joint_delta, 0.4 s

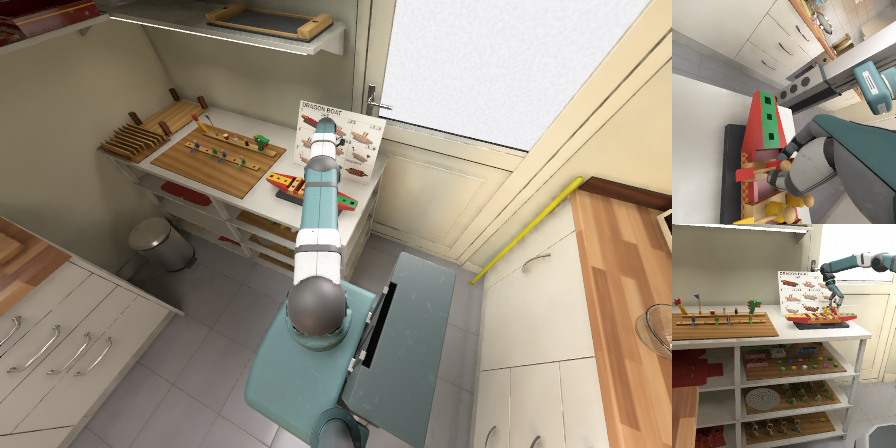R joints 65 82 28 104 156, 310 -534 920, 23 9 -97, -69 72 -10, 7, tips 15 31 124, 15 60 126, 7 45 63. Torso joints 730. Base. Head -65 55. Camera -29 107 1671, 24 -52 -82, -91 -42 0

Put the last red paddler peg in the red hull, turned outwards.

R500510490500500493t500506499i501492498m500500500 B500500500
